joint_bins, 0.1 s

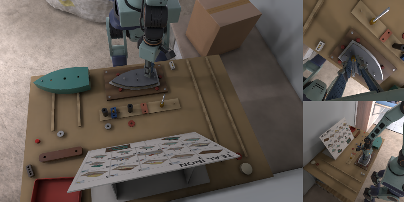R joints -3 18 -7 142 6 20 -64, 322 -17 71, 0 0 -100, 82 -57 0, 16. Torso joints 382. Base. Camera 795 -154 747, -43 16 -89, 20 98 7

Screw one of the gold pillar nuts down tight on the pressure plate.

118 129 118 128 138 129 163 16 128 128 128 128
